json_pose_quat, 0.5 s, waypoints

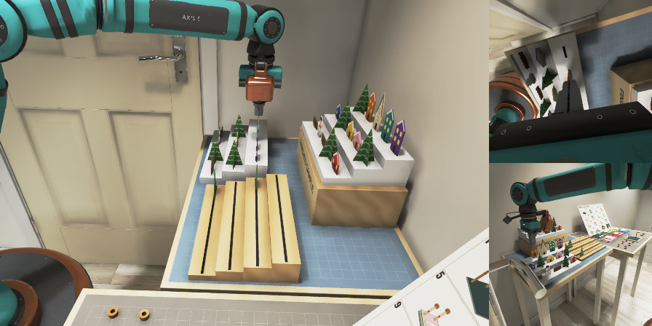R 611 573 126, 0 0 -100, 96 26 0, 1. Camera 837 -243 475, -26 81 -53, 95 32 2
{"arm": {"position": [0.611, 0.573, 0.126], "rotation": [0.000, 0.606, 0.795, 0.001], "gripper": 0.001}}

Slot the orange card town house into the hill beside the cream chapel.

{"arm": {"position": [0.612, 0.574, 0.115], "gripper": 0.000}}
